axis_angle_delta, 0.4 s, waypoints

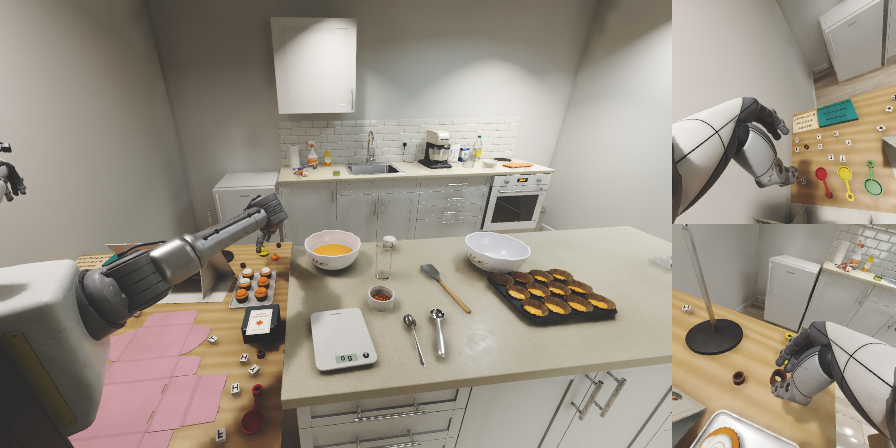R 702 -629 117, 15 35 -92, 93 -38 1, 24, tips 15 30 134, 26 71 135, 7 70 135, -11 47 60. L 801 133 494, 0 0 -100, -100 0 0, 54, tips 13 -18 134, 25 -89 136, 7 -89 135, -11 -43 70. Base. Camera -533 -347 779, 79 -46 -41, -51 -86 -1

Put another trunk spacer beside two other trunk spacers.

right position: -1.6 3.7 10.1; rotation: 0.03 0.02 1.00 17.5; gripper: 5.6; thumb: -0.3 -1.7 0.0; index: 0.0 1.7 0.0; middle: 0.0 1.8 0.0; ring: 0.0 -0.2 0.9
left position: 0.1 0.0 -0.1; rotation: 0.47 0.86 0.20 0.1; gripper: 6.1; thumb: -0.1 0.7 0.0; middle: 0.0 -0.1 0.0; ring: 0.0 0.0 0.2
